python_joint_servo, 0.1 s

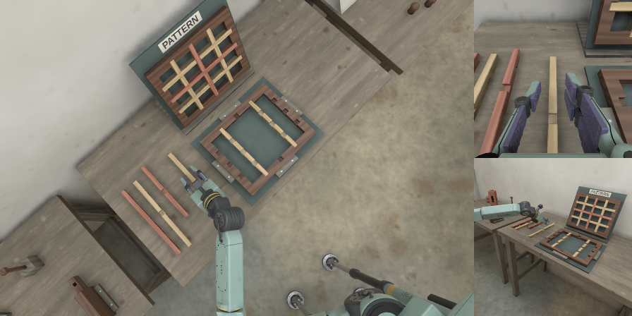R joints -68 83 85 112 133 60 -51, 874 96 76, 80 -1 -60, -1 -100 0, 36. Torso joints 621. Base. Camera 655 91 1162, 14 -14 -98, -70 -72 0
arm.servo_j([-1.182, 1.453, 1.477, 1.950, 2.325, 1.043, -0.893])
arm.gripper.move(0.036)
torso.move(0.621)
base.move(0.000, 0.000, 0.000)

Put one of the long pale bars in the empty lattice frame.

arm.servo_j([-1.187, 1.415, 1.511, 1.950, 2.376, 1.026, -0.901])
arm.gripper.move(0.028)
